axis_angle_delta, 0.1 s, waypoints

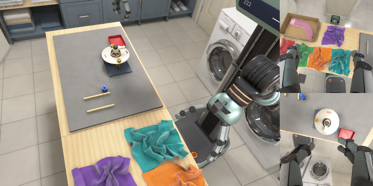R 450 -528 348, 1 0 -100, 12 -99 0, 59, tips 0 -39 145, 12 37 146, -12 37 146. L 598 238 421, 58 0 -81, 0 -100 0, 126, tips 0 75 145, 12 -74 147, -12 -74 147. Base. Camera 902 368 933, -36 -51 -78, -86 50 7

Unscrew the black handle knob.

right position: 0.7 0.1 -0.3; rotation: -0.14 0.99 -0.01 0.3; gripper: 5.9; thumb: 0.0 0.0 0.0; index: 0.0 0.0 0.0; middle: 0.0 0.0 0.0
left position: 0.8 0.1 -0.4; rotation: 0.16 0.99 0.04 0.8
base: 6.9 2.6 -3.3
